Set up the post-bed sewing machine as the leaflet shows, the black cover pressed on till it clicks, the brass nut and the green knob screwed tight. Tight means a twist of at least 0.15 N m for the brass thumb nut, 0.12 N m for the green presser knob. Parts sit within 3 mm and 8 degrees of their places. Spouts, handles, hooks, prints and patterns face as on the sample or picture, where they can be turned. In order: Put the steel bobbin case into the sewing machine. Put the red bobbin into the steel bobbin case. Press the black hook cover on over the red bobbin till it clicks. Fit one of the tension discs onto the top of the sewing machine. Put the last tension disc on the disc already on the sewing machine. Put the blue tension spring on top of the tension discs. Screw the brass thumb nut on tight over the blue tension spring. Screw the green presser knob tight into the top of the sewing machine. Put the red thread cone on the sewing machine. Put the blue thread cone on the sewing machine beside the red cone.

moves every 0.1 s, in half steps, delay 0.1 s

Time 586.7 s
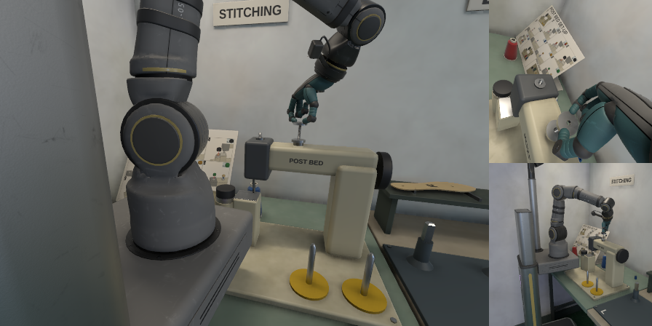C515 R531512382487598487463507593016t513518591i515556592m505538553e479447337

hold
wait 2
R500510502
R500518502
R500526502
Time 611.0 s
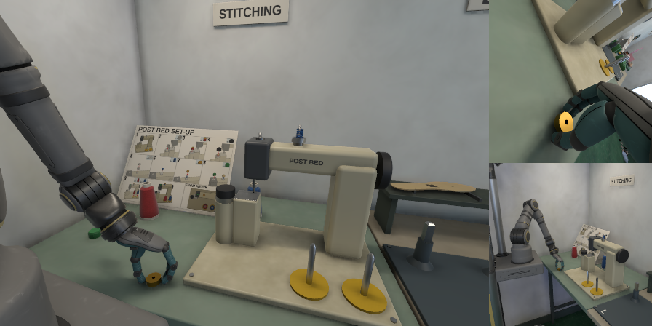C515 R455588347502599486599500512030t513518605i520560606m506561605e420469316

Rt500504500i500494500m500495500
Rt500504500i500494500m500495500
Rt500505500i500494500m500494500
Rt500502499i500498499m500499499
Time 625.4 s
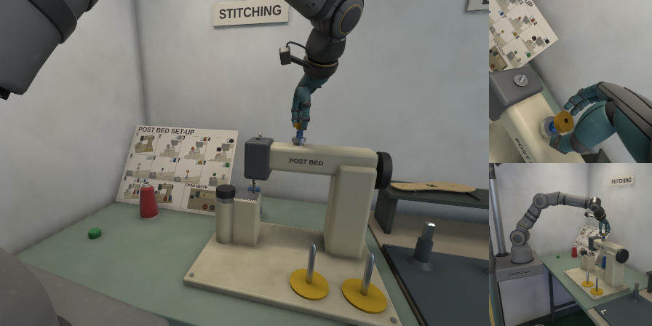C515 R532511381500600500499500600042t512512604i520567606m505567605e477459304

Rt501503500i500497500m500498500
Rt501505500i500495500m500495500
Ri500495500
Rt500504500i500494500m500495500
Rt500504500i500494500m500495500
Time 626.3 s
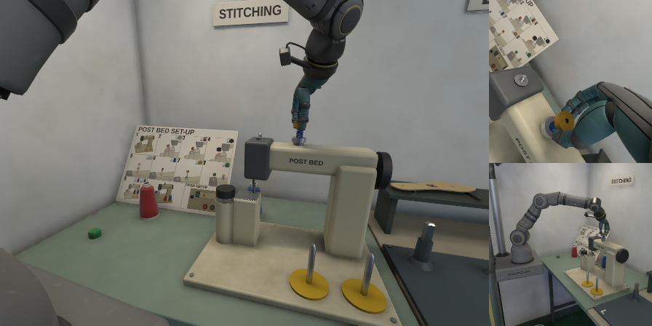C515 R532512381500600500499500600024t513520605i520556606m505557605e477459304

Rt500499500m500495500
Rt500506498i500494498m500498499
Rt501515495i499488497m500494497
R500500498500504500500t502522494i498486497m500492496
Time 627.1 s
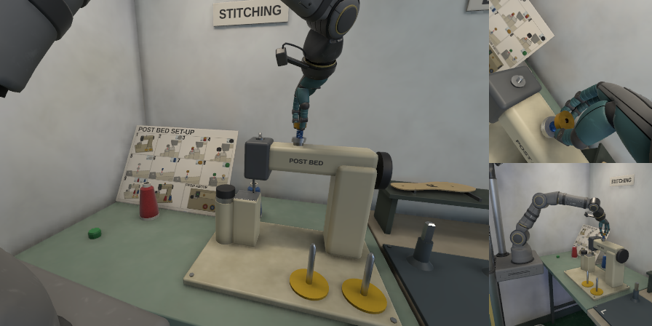C515 R532512381500600500513500599020t511522604i521554606m505554605e473457303

R502498500502548500500t506523492i497486495m499489495
Rt509526491i497485495m499488495
Rt511525491
hold
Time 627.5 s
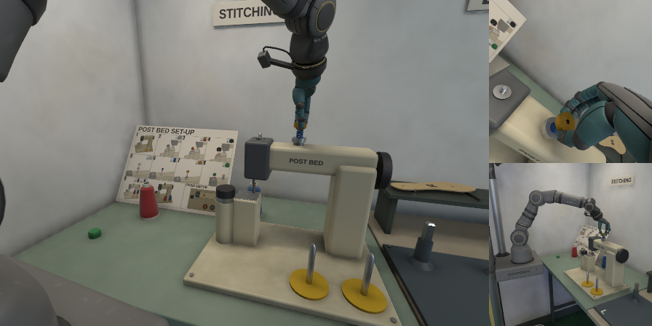C515 R532512381500600501537500593019t507522604i521553606m505555605e469455302

Rt512526490
hold
R502498500500514500500t513526490
R502500500498538500500
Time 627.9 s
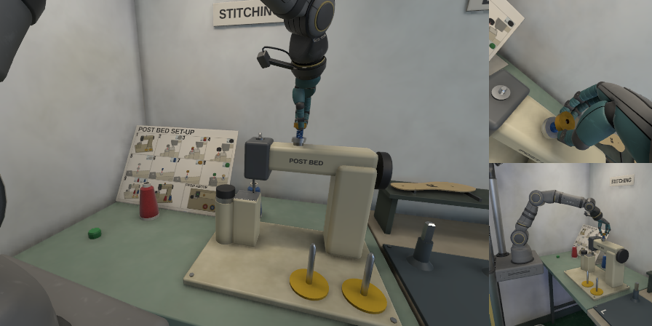C515 R532512381500600501538500593019t508523604i521553606m505555605e468455302

R502498500500548500500
R502498500500536500500
R502498500500518500500t514526490i496485494m499487494
hold
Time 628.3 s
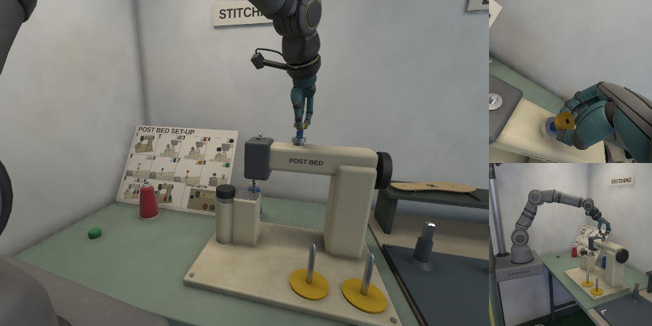C515 R532512381500600501556500583019t508523604i521553606m505555605e465454303

hold
hold
R502500500500528500500t515527489m500488495
R502500500500548500500
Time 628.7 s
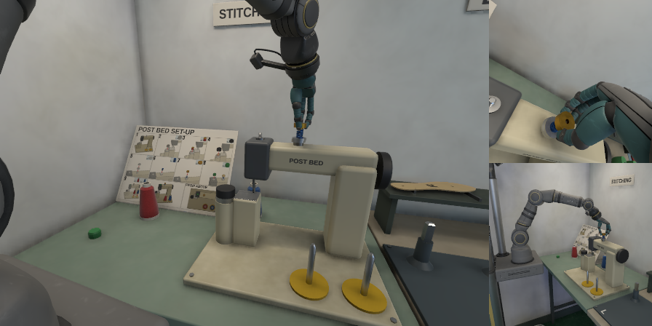C515 R532512381500600500557500582019t509522604i520554606m504554605e465454303

R502498500500548498500
hold
hold
R502498500500504500500
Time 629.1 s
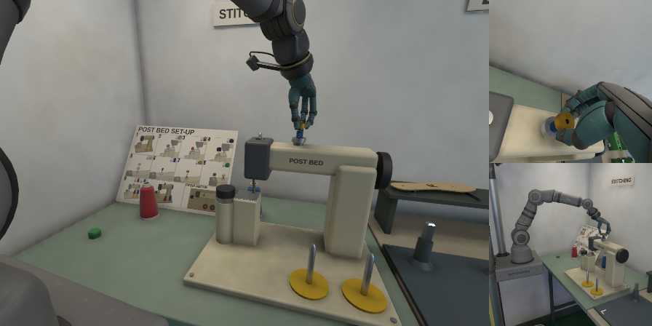C515 R532512381500600500574500568019t510522604i520554606m505554605e462454304

Rt516527489i497484494
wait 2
R500500500500528500500
R500500500500548500500
R500498502500548500500
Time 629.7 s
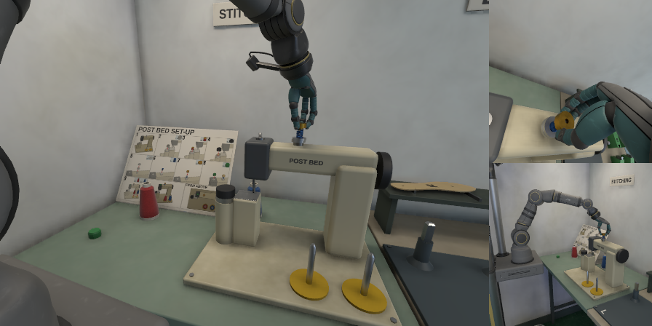C515 R532512381500600500578500563019t510522604i521554606m505554605e460454306

R502498501500530500500
hold
hold
hold
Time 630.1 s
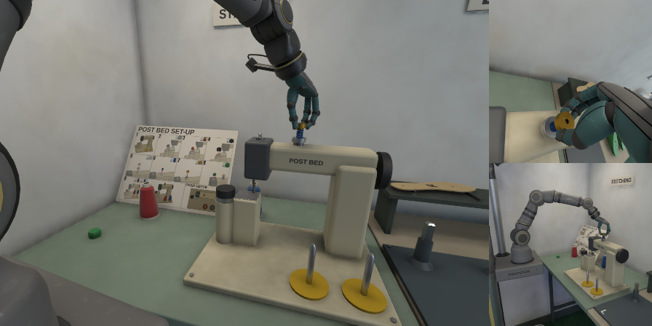C515 R532512381500600500587500549019t509522604i521553606m505554605e459455308

Rt512521493i497487496m500491496
Rt505507499i499496499m500497499
Rt500499500i500501500m500501500
Rt501499500i500502500
Rt502499500i500503500m499502500
Rt502498500i500503500m500502500
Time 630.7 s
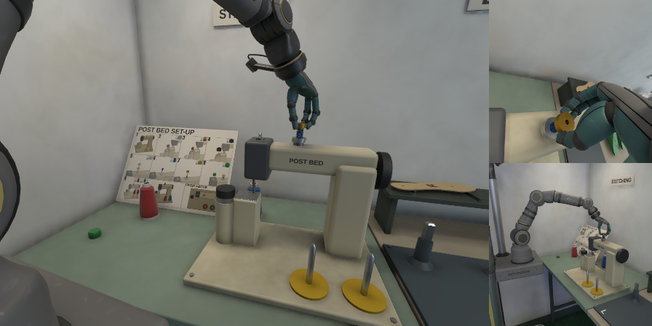C515 R532511381500600500587500549023t507520604i521555606m505556605e459455308

R500500500t503495500i500507500m500506500
Rt504492500i499509500m500508500
Rt505494500i499507500m500506500
Rt503498500
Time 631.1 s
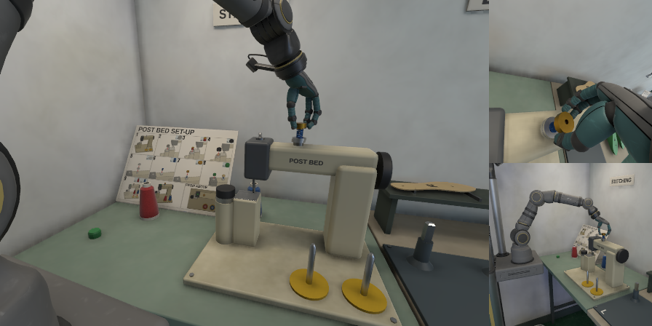C515 R532511381500600500588500548036t511514604i521562606m505562605e459455308

Rt501501500
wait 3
R498486500
R490470502500498500500
R468456504500490500500
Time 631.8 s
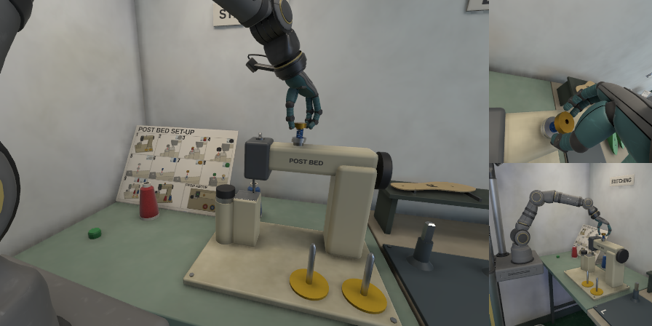C515 R532511381500600500588500548038t512514604i520565606m505564605e459455307

R442452508500482500500t500499500i500501499m500502500
R408468510500472500500
R382490514500464500500
R369518513498458500500
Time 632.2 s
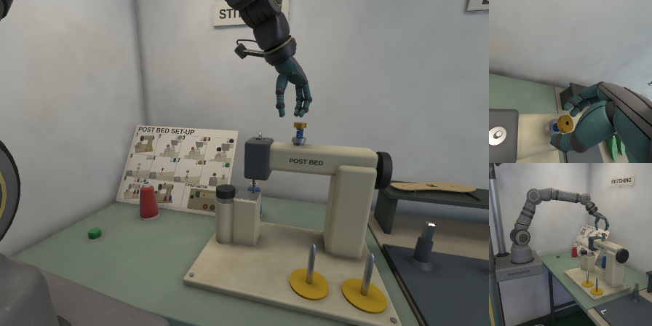C515 R522504383500600500582499557039t512513604i520565605m505565605e455451300

R365536512498454500500
R369552511498454500500
R372562508500456502500
R376572507500456502500
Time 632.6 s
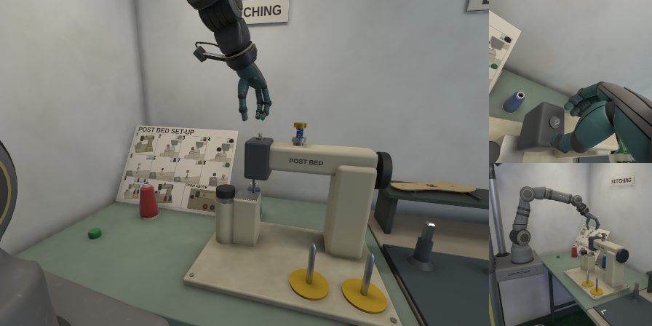C515 R499510385501600500564500576040t512513604i520565605m505566605e452449292

R380578504500456502500
R384582503500456500500
R387586502500458500500
R389588502499460502500
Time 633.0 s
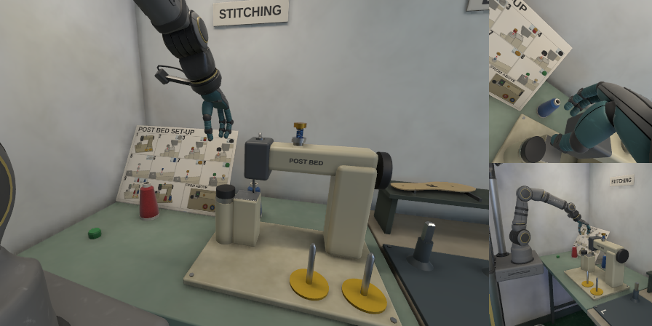C515 R479523385501600500543499590040t512513604i520565605m505566605e451448290

R389590502499460502500
R389592502500460502500
R391592499500460500500
R391592499500462500500
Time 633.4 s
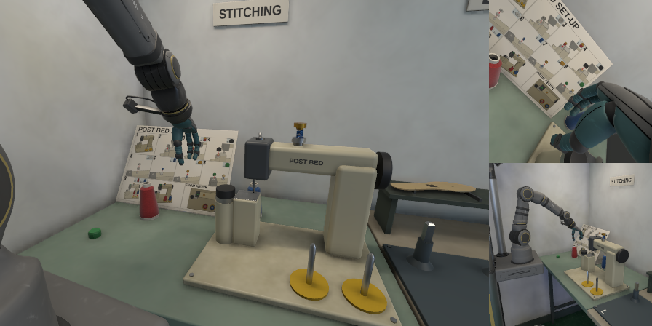C515 R460538386500600500521500598040t512513604i520565605m505566605e449449295

R391592499500462500500
R389592500500464502500
R389590500500466502500
R387588500500468502500
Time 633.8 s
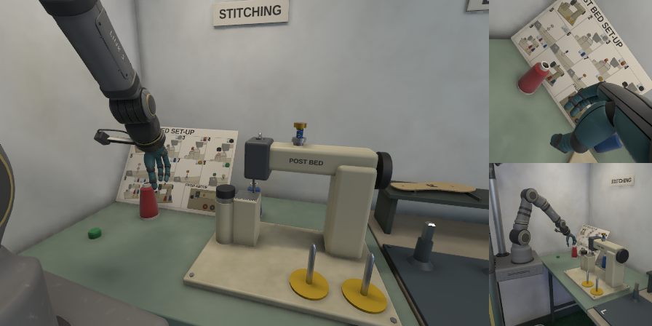C515 R442554386501600500499500600040t512513604i520565605m505566605e445453305

R385584501500470502500
R381578502500472502500
R379574502500476502500
R377568502500480500500
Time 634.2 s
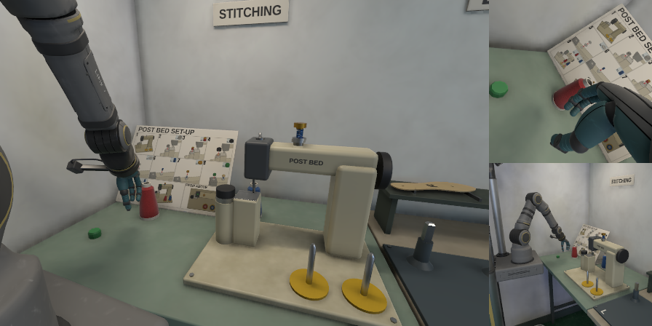C515 R422568386500600500482500598040t512513604i520565605m505566605e437460314

R382562504500486500500
R402556505
R431550502
R463534501
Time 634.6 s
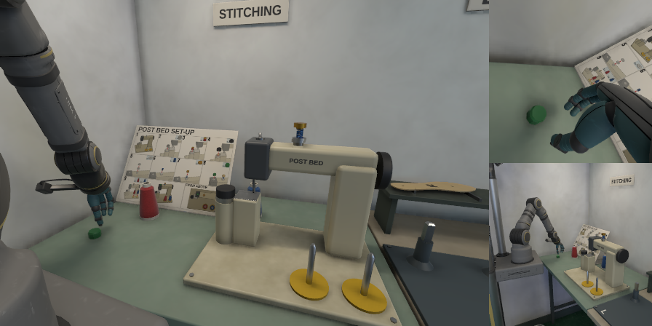C515 R403579387500600499474501597040t512513604i520565605m505566605e424469319

hold
R498504500
hold
hold
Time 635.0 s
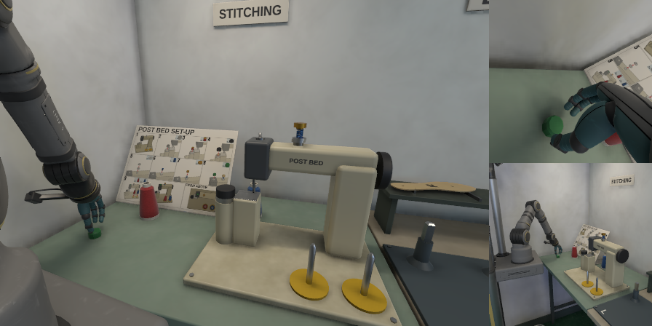C515 R400582387500600500474500597040t512513604i520565605m505566605e422471319

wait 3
R504498501
hold
hold
R502498500
hold
hold
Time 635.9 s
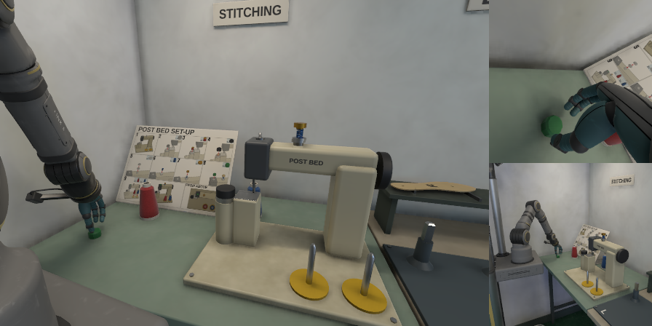C515 R400582387500600500474500597040t512513604i520565605m505566605e422471319

R499506496
R496512493
R496520493
R499522496
R501522498
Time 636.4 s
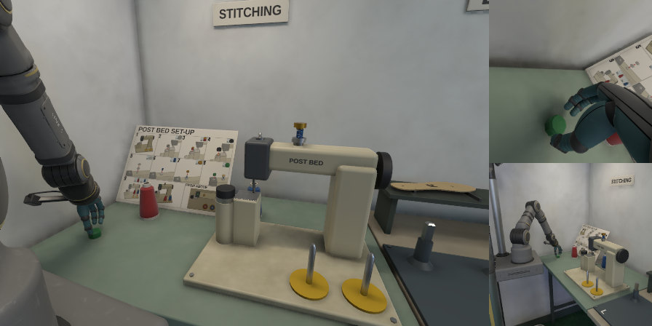C515 R399584386500600500474500597040t512513604i520565605m505566605e421472320

R502520500
hold
hold
hold
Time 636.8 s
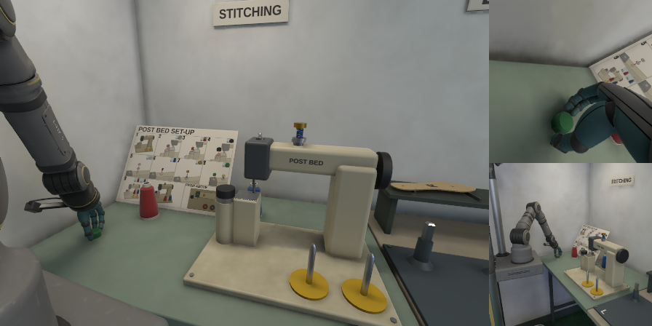C515 R399587386500600500474500597040t512513604i520565605m505566605e420474321

Rt500503500i500498500m500497500
Rt500505500i500495500m500495500
hold
Rt500504500i500496500m500495500
Rt500504500i500496500m500495500
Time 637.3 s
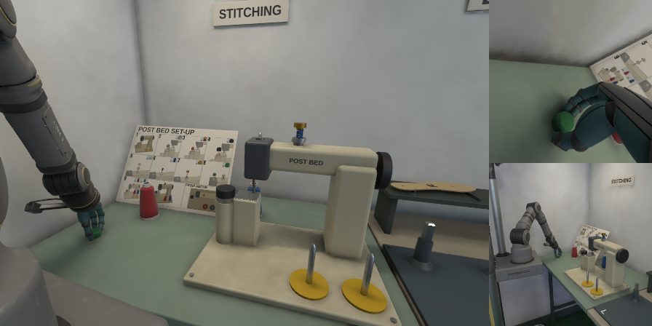C515 R399587386500600500474500597032t512517604i520561605m505561605e420474321

Ri500496500m500495500
Rt500504500m501495500
Rt500499500i500496500m501500500
Ri500499501
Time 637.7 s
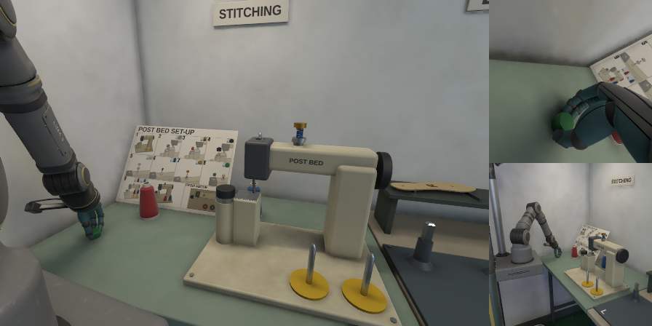C515 R399587386500600500474500597025t513519605i520558605m505557606e420474321

R502500500t500504499i500499500m500497499
Rt501510498i499499499m499495498
Rt501508499
Rt501506499m500497499
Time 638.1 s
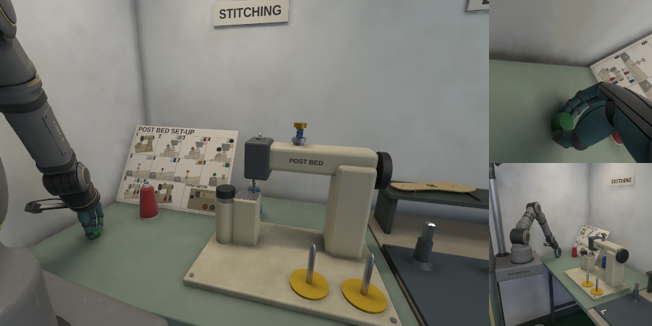C515 R399587386500600500474500597024t513520604i520557605m505557605e420474321

Ri500498500
Rt500506499
Rm500496499
hold
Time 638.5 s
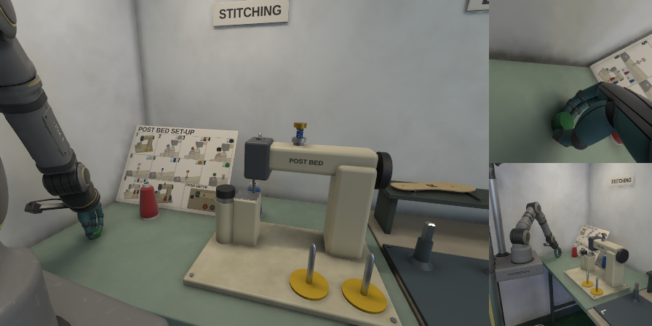C515 R399587386500600500474500597024t513520604i520557605m506557605e420474321

Ri500497499
Rt500507499
R504492501
R509478502500502500500
R523456503500506500500
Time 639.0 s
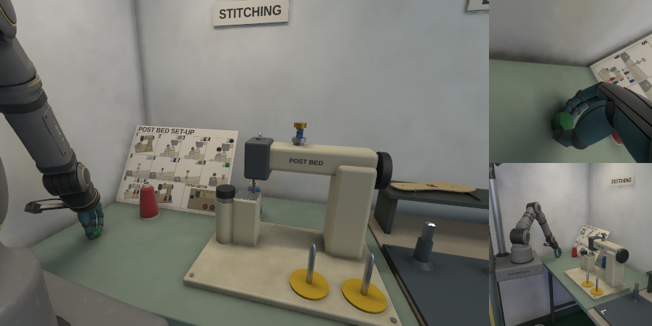C515 R399587386500600500474500597024t513520604i520557605m506557605e421473321

R544434502500510500500
R567418505500512500500t500508498
R588408506500514500500
R600404505502514500500m500495498
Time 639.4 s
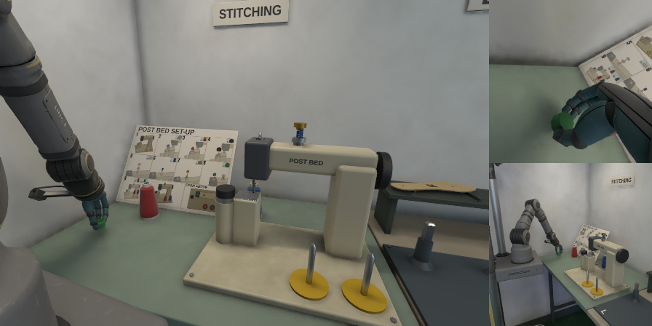C515 R406576386500600500480500598024t513521604i520557605m506557605e427465316

R606402504502512500500i499497499
R608402503500510500500
R610402503500508500500
R612404502t500508498
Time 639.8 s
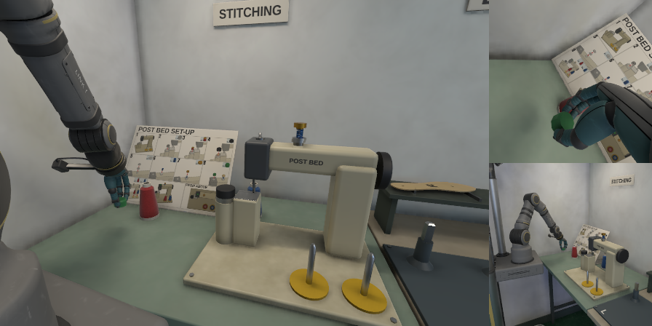C515 R424560387500600501486499599023t513521604i520557605m506556605e440455307

R611406500
R613408502500502500500
R615410501
R617412501
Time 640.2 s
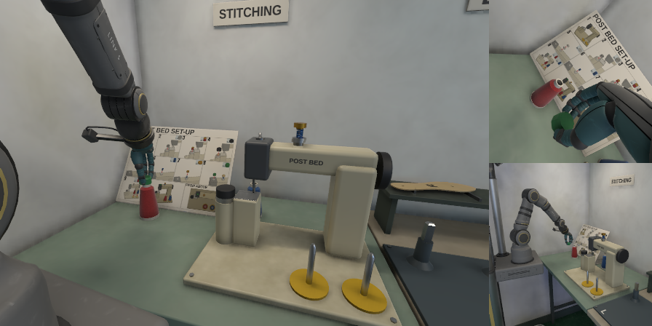C515 R442545387500600501488499599023t512521604i520557605m506556605e453450297

R619414500500500500500
R621418500
R624422501
R626426501500498500500
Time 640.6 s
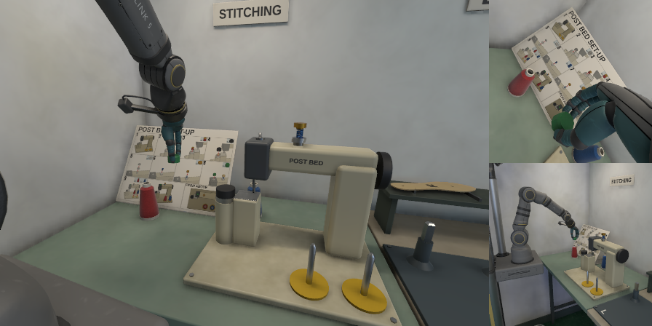C515 R461530387500600501488499599023t512521604i520557605m506556605e456449292

R628430500
R631434500
R631438500
R633446499502500500500
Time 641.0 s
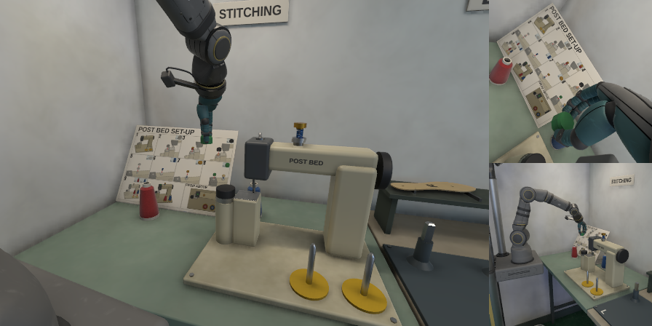C515 R482519387500600501487499599023t512521604i520557605m506556605e461450292

R633452499
R621468500e544520531
R599488501500498498500
R566504501
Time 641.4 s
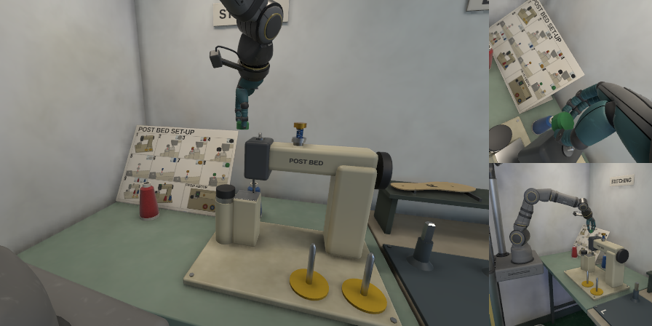C515 R504511387500600502487498599023t512521604i520557605m506556605e468453297

R535508500
hold
hold
hold
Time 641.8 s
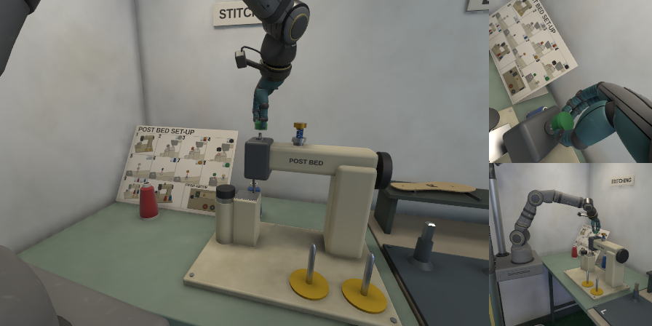C515 R510512387501600502486499599023t512521604i520557605m506556605e471454298

hold
hold
hold
R498500500
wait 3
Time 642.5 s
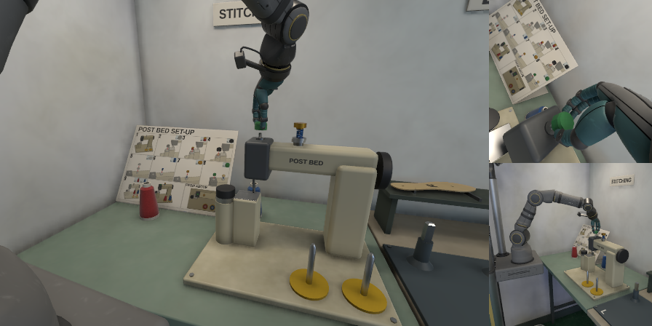C515 R510512387501600502486499599023t512521604i520557605m506556605e471454298

hold
R500502502
R500504502
R500508500
R500512500
R500514500
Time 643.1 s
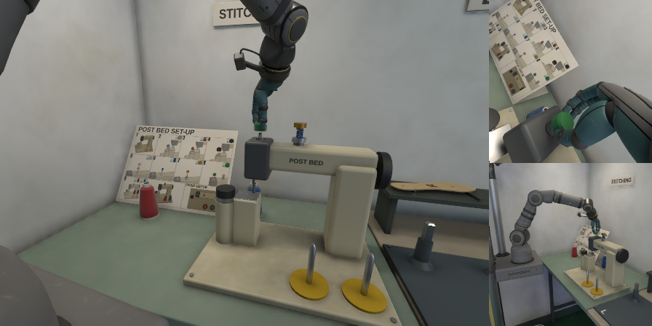C515 R510513387501600502486499599023t512521604i520557605m506556605e471454298

R502514500
R502510500
hold
hold
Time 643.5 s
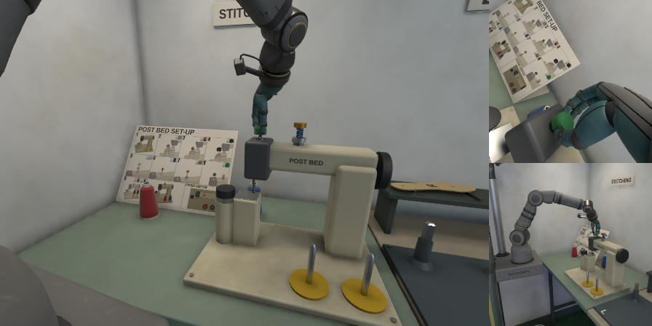C515 R510515387501600502486499599023t512521604i520557605m506556605e471454299

hold
R500504500
R500508500
R500508500
R500506500500508502500
